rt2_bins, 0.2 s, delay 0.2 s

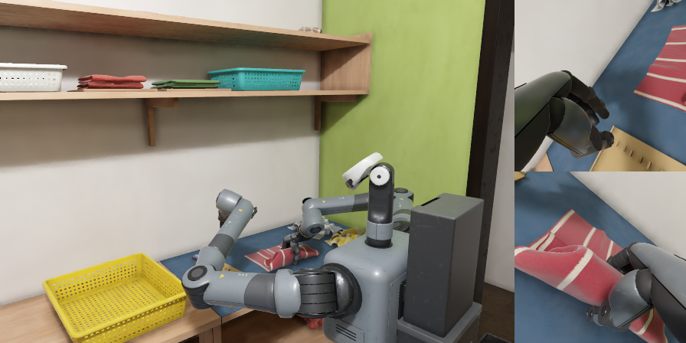R 529 -203 18, 5 -1 -100, 98 -21 5, 28, tips 17 25 124, 26 69 125, 6 71 125, -17 95 121. L 645 6 131, 7 -4 -100, -82 57 -9, 19, tips 17 -29 124, 25 -64 125, 6 -64 124, -14 -64 121. Base. Camera -389 834 663, 72 -67 -20, -69 -73 -2

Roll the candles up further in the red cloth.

0 124 129 128 126 128 126 180 128 128 128 128 128 128 128 128 128 128 128 128 128 128 128 128 128 128 206 128 128 128 128 128 128 128 128 128 128 128 128 128 128 128
